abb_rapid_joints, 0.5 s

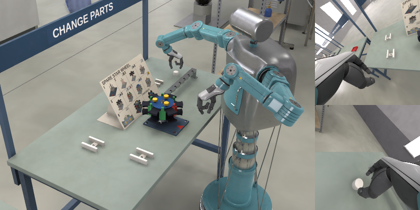R joints 79 76 -110 48 101 -97 164, 234 -672 59, 0 0 -100, -97 25 0, 29, tips 15 17 124, 15 77 125, 6 44 74. L joints 114 76 -81 132 81 -87 56, 402 299 347, 0 0 -100, -100 0 0, 6, tips 15 -32 124, 16 -62 125, 6 -44 74. Torso joints 373. Base. Camera 1003 1709 1348, -22 -81 -54, -97 25 1
T_ROB_R: MoveAbsJ [79.1,75.8,-110.1,48.1,101.5,-97.4,164.1], vmax, fine, tool0;
T_ROB_R: g_MoveTo 28.8;
T_ROB_R: Set_thumb [14.8,16.5,123.9];
T_ROB_R: Set_index [14.9,77.1,125.4];
T_ROB_R: Set_middle [6.4,43.5,74.0];
T_ROB_L: MoveAbsJ [113.6,76.2,-80.7,131.7,81.5,-86.9,55.6], vmax, fine, tool0;
T_ROB_L: g_MoveTo 5.9;
T_ROB_L: Set_thumb [15.3,-31.9,124.2];
T_ROB_L: Set_index [15.8,-61.8,124.9];
T_ROB_L: Set_middle [6.2,-43.8,73.9];
Set_torso [372.6];
Set_base [0.0,0.0,0.0];

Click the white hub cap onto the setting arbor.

T_ROB_R: MoveAbsJ [77.8,75.1,-110.0,46.9,102.2,-96.5,163.8], vmax, fine, tool0;
T_ROB_R: g_MoveTo 28.7;
T_ROB_R: Set_thumb [14.8,16.3,123.9];
T_ROB_R: Set_index [14.8,76.7,125.3];
T_ROB_R: Set_middle [6.5,43.5,74.1];
T_ROB_L: g_MoveTo 6.1;
T_ROB_L: Set_thumb [15.4,-32.3,124.3];
T_ROB_L: Set_index [15.7,-61.8,124.9];
T_ROB_L: Set_middle [6.3,-43.9,73.3];
Set_base [0.1,-0.1,0.0];
